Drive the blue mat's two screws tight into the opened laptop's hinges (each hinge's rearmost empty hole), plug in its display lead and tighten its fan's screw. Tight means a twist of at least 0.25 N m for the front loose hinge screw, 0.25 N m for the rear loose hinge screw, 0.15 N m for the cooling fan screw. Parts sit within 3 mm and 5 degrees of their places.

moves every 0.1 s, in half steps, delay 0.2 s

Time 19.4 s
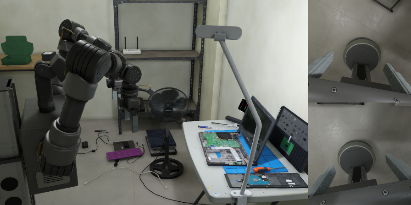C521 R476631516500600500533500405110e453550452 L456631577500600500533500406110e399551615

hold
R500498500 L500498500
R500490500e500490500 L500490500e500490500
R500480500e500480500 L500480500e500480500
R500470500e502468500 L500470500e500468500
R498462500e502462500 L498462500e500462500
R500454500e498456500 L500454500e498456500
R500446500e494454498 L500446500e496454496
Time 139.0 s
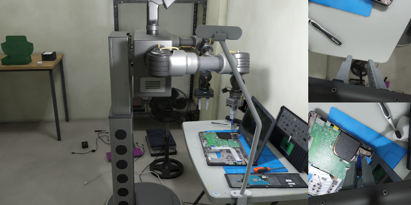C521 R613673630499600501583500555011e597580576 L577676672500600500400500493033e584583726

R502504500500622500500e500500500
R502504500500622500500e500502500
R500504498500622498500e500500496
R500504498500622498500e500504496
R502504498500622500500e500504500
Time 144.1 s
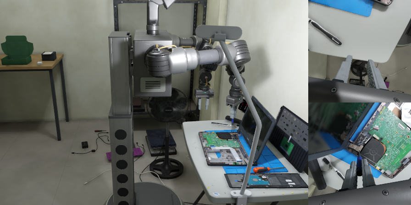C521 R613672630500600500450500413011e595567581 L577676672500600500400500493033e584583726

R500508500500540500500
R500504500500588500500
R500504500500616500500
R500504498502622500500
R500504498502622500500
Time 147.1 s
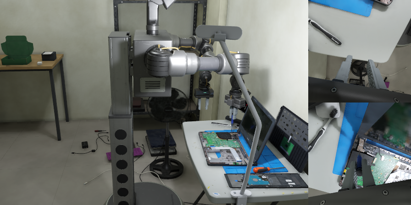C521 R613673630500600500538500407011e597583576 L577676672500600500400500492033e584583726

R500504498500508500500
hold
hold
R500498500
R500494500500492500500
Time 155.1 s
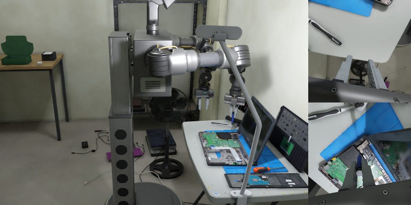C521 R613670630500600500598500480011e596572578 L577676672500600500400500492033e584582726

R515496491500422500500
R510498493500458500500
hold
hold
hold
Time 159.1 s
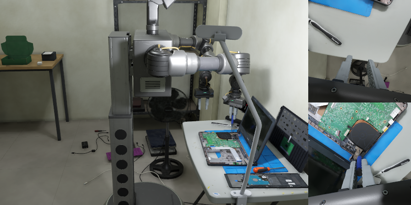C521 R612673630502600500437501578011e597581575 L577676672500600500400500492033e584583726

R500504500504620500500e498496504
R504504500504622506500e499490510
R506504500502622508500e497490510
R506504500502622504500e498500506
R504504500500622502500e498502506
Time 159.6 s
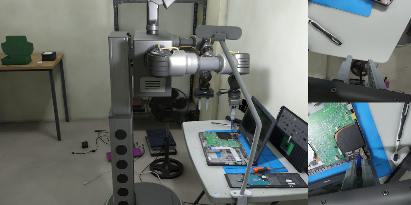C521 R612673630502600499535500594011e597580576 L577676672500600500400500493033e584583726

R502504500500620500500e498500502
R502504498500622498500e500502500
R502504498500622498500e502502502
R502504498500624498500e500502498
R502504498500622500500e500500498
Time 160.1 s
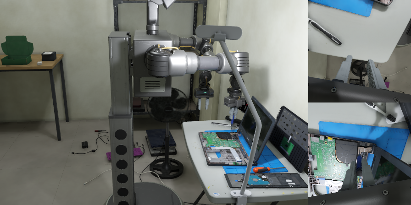C521 R613673630500600499599500517011e596580577 L577676672500600500400500493033e584583726

R500504498500620500500e502504500
R500504498500622500500e502504498
R500504500498622500500e498510498
R502504498498622500500
R502504498500616500500
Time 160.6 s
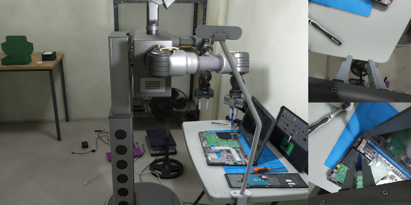C521 R613673630499600500565500424011e596580577 L577676672500600500400500492033e584583726

R502504498500576500500
R500504498500532500500
hold
hold
hold
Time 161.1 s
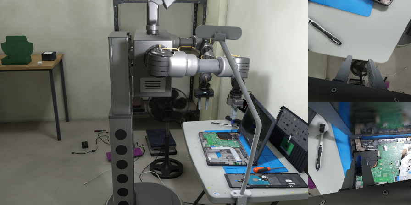C521 R613673630499600500516500401011e596585575 L577676672500600500400500492033e584583726

R500498498e500490500
R500494498500494500500
R500492500500456498500
R500494500500412500500
R500498500500388500500
R500500500500382500500e501470514
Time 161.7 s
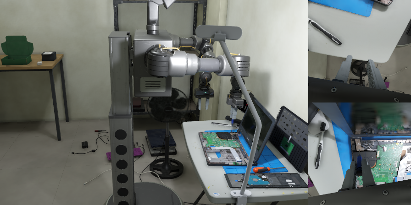C521 R613672629499600500535500406011e597581576 L577676672500600500400500493033e584583726

R500500500500382500500
R500498500500380500500
R500498500500380500500e497464514
R500498500500382500500
R500500500500382500500e498476508
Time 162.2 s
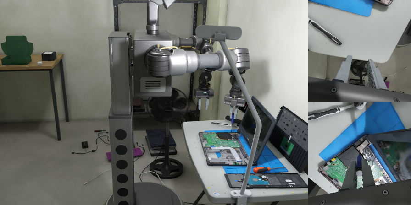C521 R613672630499600499599500483011e596573579 L577676672500600500400500493033e584582726

R500500500500382500500e500496500
R500500500500382500500
R500500500500382500500e502496498
R496498500500380496500
R492500500500380494500e502494494
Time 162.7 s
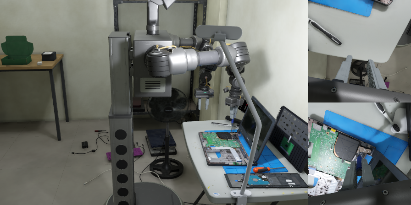C521 R613672629501600499566501575011e595570580 L577676672500600500400500492033e584583726

R494500500498380494500e502500494
R498500500496382496500
R502500500498382500500e500500498
R506498500498382506500e502504496
R504500500498380508500e505516490
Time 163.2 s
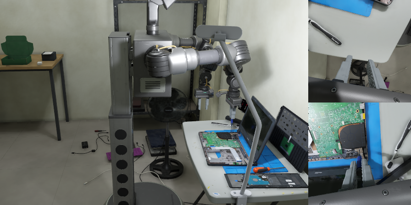C521 R612672630505600500468502595011e596568580 L577676672500600500400500492033e584583726

R504500500498380504500e504508496
R500502498500380500500e500504498
R502498500500380500500e500494502
R500500500500380500500e500500500
R498500500500380500500e500502500
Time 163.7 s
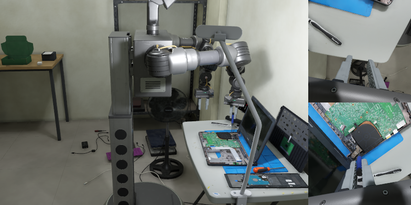C521 R613672630500600501402500520011e596570579 L577676672500600500400500493033e584583726

R498500498500380500500e500500500
R500496500500380500500e500496502
R500500500500382500500
R500502500500388500500
R500506500500428500500
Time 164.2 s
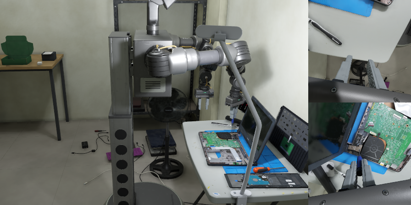C521 R613672630499600501434500425011e596569580 L577676672500600500400500493033e584583726

R500508500500476500500
R500508500500540500500
R500504498500590500500
R500504498500616500500
R500504500500622500500
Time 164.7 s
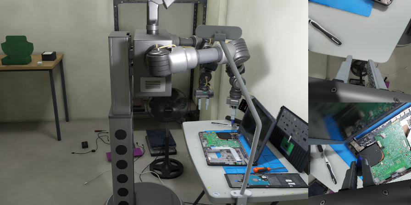C521 R613673630499600500453500412011e595570580 L577676672500600500400500493033e584583726

R500504500500622500500
R500504500500622500500
R500504500502622500500
R500504500502622500500
R500504500502622500500e501526488
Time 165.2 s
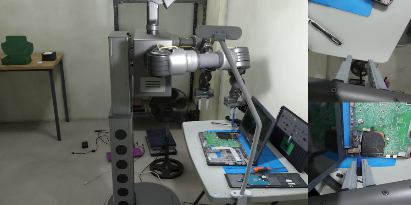C521 R613673630500600500400500495011e597578577 L577676672500600500400500493033e584583726

R498504500502624498500e502512498
R496504500502622494500e500498498
R494504500504620492500
R498504500504622496500e500514496
R500504500504622500500e498510502
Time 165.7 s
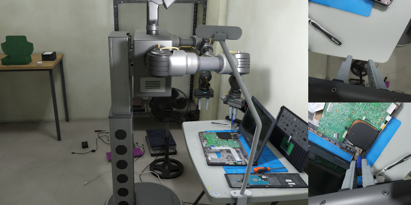C521 R612673630504600500446502584011e597581575 L577676672500600500400500493033e584583726

R504504500504620506500e498494508
R506504500502622506500e497488510
R506504500502622506500e498494508
R504504500500622502500e498502508
R502504500500622500500e498500502
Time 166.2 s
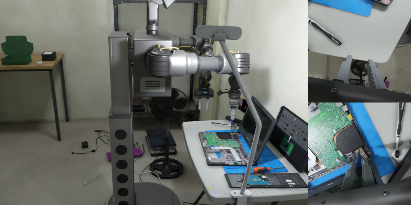C521 R613673630501600499545500589011e597580577 L577676672500600500400500493033e584583726

R500504500500620498500e500502504
R500504498500622498500e502504502
R502504498500622498500e500504498
R502504498500622500500e500504498
R502504498500622500500e502506502
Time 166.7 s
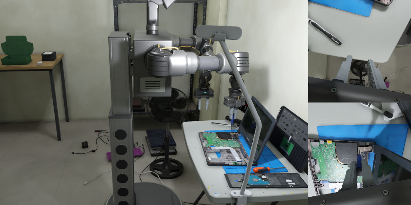C521 R613673630500600499600500506011e596580577 L577676672500600500400500493033e584583726

R502504498500622500500e502504500
R502504498500622500500
R502504498500622500500e502520494
R500504498498614500500
R500504498500576500500
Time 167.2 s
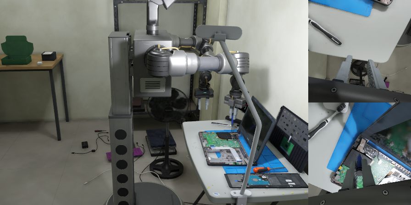C521 R613673630499600500556500417011e597582576 L577676672500600500400500493033e584583726

R500504498500534500500
hold
R500504500
hold
R500500500
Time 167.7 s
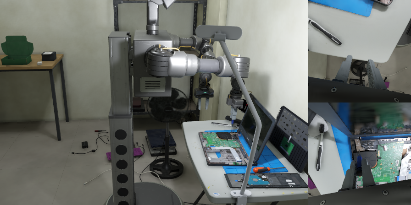C521 R613673630499600500516501401011e597584575 L577676672500600500400500492033e584583726

R500494500e502488504
R500490500500480500500e500470502
R498490500500442500500e500464508
R500492500500412498500e498462508
R500494500500404500500
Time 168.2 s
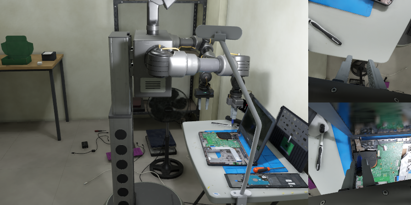C521 R613672630499600500525500403011e597580576 L577676672500600500400500493033e584583726

R502494498500402500500
R500494500500400500500
R500494500500400500500
R500494500500400500500
R504494498500400500500
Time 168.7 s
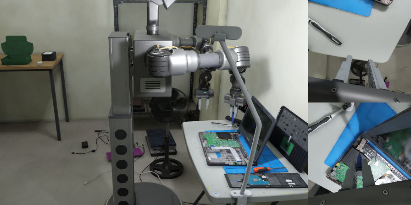C521 R613671630500600499589500455011e596573578 L577676672500600500400500493033e584583726

R511496491500400500500
R515496491500420500500
R510498493500460500500
hold
hold
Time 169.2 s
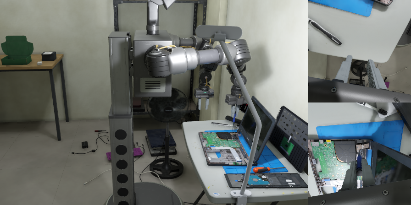C521 R615670628500600499595500531011e595568580 L577676672500600500400500493033e584583726

hold
R490500507500454500500e502508498
R483502511500410500500e500510502
R487504509500386498500e500504502
R494502504500384498500e500498500
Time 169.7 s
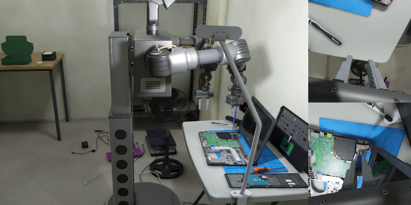C521 R614670629500600499581500559011e596569580 L577676672500600500400500493033e584583726

R496502500498384496500
R494502498498384494500e500494498
R494502500498384494500e502496494
R496502500498384498500e502500494
R504502500498384502500e502500496
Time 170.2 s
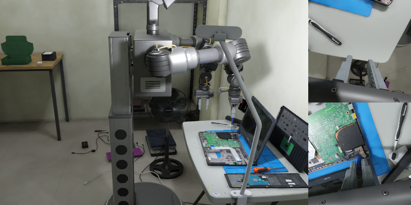C521 R612671630505600500493500600011e596567579 L577676672500600500400500493033e584583726

R506502500498382506500e502510496
R504502500498382506500e502514496
R502502498498382502500e502510496
R500502498500382500500e502504496
R500502500500384500500e502502498
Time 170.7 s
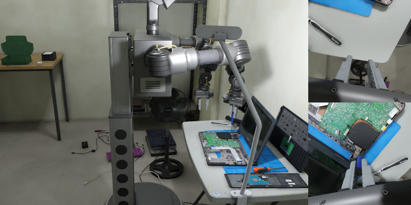C521 R613671630501600501411500546011e596569579 L577676672500600500400500493033e584583726

R500502500500384500500e498500504
R500502500500382500500e498500504
R500502500500382500500e498504504
R500502500500384500500
R498502500500384500500
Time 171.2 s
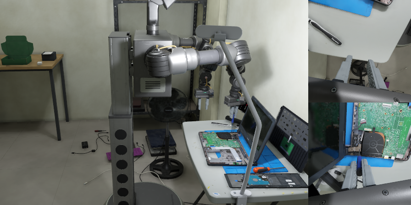C521 R613672630499600501414500448011e596569579 L577676672500600500400500493033e584583726

R498504500500390500500
R498506500500428500500
R500510498500478500500
R500508498500540500500
R502504500500588500500
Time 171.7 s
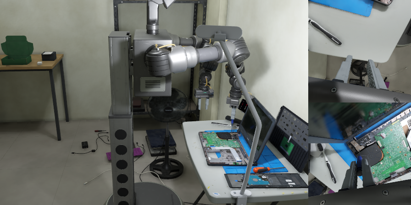C521 R613673630498600500469500405011e594566583 L577676672500600500400500493033e584583726

R502502500500614500500
R502502500500620500500
R500502498500620500500
R500502498500622500500
R500502498500620500500
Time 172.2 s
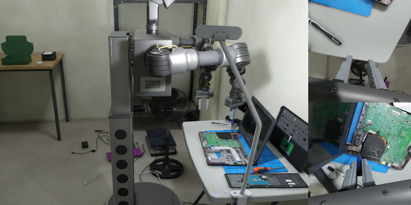C521 R613674630499600501406500466011e596573578 L577676672500600500400500493033e584583726

R500502500500620500500
R500502500500618500500
R500502500500618498500e500520496
R498502498502620496500e502510496
R496502498502618494500
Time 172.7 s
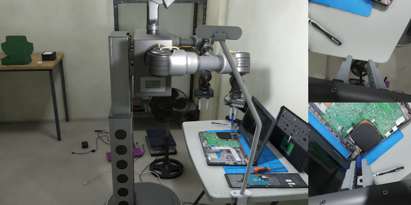C521 R613674630501600501423500564011e597581575 L577676672500600500400500493033e584583726

R498502498502618496500e500508504
R500502500502618500500e499506510
R504502500502618504500e497486512
R504502500500618506500e495488514
R504502500500620504500e497494514
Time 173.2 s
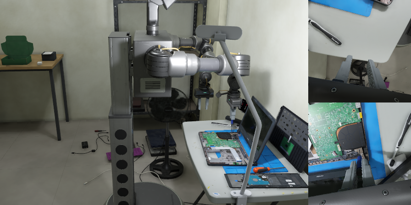C521 R612674630503600500516500599011e597581575 L577676672500600500400500492033e584583726

R502502500500620500500e499502510
R500502498500620500500e498496502
R500502498500620500500e498498500
R500502498500618500500e500500504
R500502500500620500500e500502504
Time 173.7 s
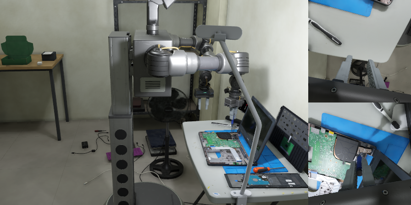C521 R613674630500600499593500536011e596580577 L577676672500600500400500493033e584583726

R500502500500618500500e500500502
R500502500500620500500e502502504
R500502500500620500500e502506500
R500502500500620500500e502504498
R500502500500618500500
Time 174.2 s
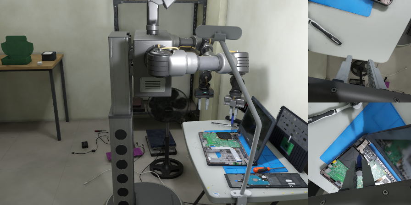C521 R613674630499600499578500437011e596580578 L577676672500600500400500493033e584583726

R500502498500612500500e501520488
R500502498500572500500
R500502498500530500500
hold
hold
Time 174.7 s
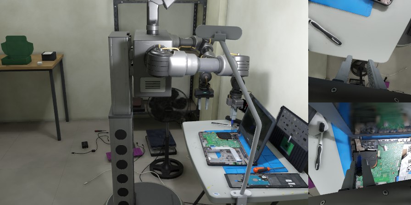C521 R613674630498600500515500401011e596583576 L577676672500600500400500493033e584583726

R500498500
R500494500500492500500
R500492500500452500500
R500494500500410500500
R500498500500386500500e499466516
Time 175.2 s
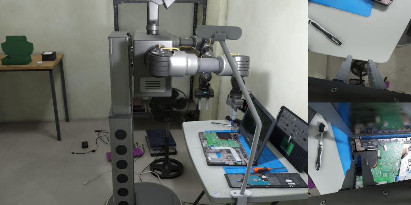C521 R613673630498600500526500404011e597582576 L577676672500600500400500492033e584583726

R500500500500382498500
R500498500500380498500
R500500500500382500500
R500500500500382500500e497464514
R500500500500382500500e497474510
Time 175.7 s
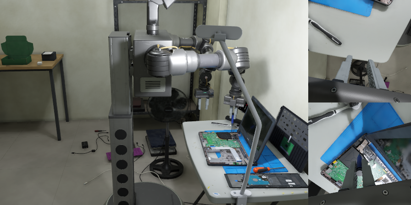C521 R613673630500600498596500472011e596574579 L577676672500600500400500493033e584583726

R500498500500382500500e500488502
R500500500500382500500e502500496
R502498500500380500500e502500496
R500500500500382500500e502500496
R496498500498380498500
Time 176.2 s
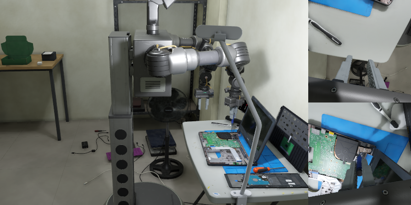C521 R613673630501600499573500568011e596571580 L577676672500600500400500493033e584583726

R494500500498380494500e502488496
R494498500498380494500e504492492
R496500500498382498500e502500494
R502500500498382502500e502496496
R506502500498380506500e502506496
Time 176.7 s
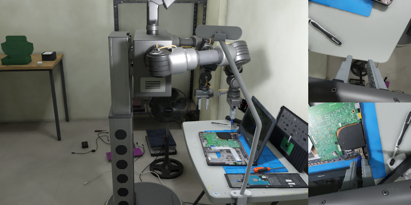C521 R612672630505600500478501597011e596569579 L577676672500600500400500493033e584583726

R506500500498382504500e502506496
R502500498500382502500e500506496
R500498500500380500500e502500496
R500498498500380500500e500500498
R498500500500382500500e500502500
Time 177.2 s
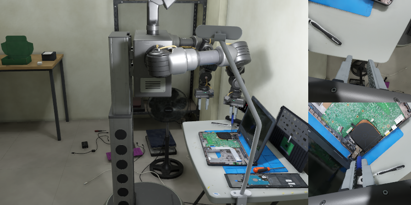C521 R613673630501600502404500529011e596570578 L577676672500600500400500492033e584583726

R500500500500380500500e500504500
R500498500500380500500e498498504
R500500498500382500500e495496510
R500500500500382500500
R500500500500390500500
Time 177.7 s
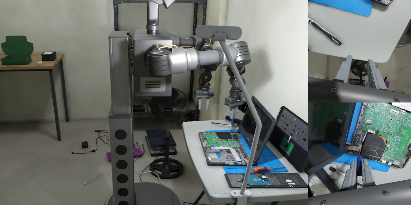C521 R613673630499600501426500432011e596570579 L577676672500600500400500493033e584583726

R498504500500426500500
R498510500500476500500
R500508500500540500500
R500504500500590500500
R500504498500616500500
